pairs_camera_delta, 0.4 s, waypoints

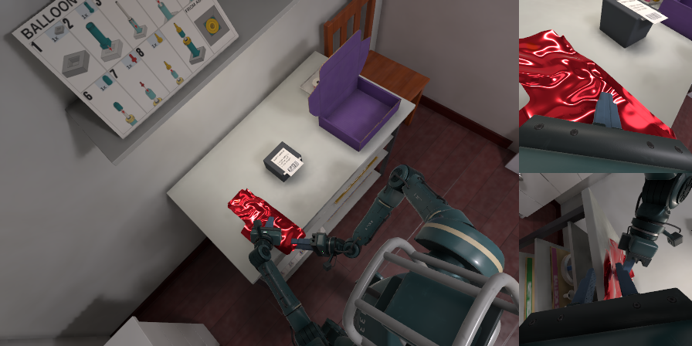R 140 270 1237, -91 3 42, -37 -55 -75, 36. L 46 189 1291, 21 -47 86, 97 3 -23, 0. Base. Camera 1247, -20 -42 -88

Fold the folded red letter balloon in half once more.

R: position x=+0 y=+1 z=+3 rotation rx=-0.1 ry=+0.0 rz=+0.0 grip=-22 | L: position x=+1 y=+1 z=+2 rotation rx=-0.3 ry=+0.1 rz=+0.0 | base forward=+0 left=+0 turn_left=+0.0
